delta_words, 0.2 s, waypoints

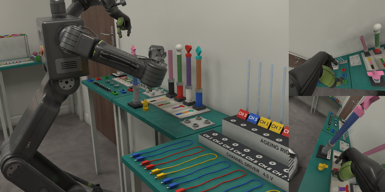R 0 483 1632, -2 100 -1, -18 0 98, 13, tips 15 28 125, 15 66 125, 6 44 74, -10 40 66, -22 39 59. L -119 234 1809, 0 100 0, -62 0 -78, 28, tips 15 -17 125, 15 -77 126, 6 -44 74, -10 -40 66, -21 -39 60. Base. Camera 1352, -2 31 95, 100 6 0

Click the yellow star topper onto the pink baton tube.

R left 22 down 28 away 3 ccw 8 tipright 1 open 1t500500500i500500500m500500500r500500499l500500500 L right 1 open 1t500501500m500500500r500500499l500500500 B500500500
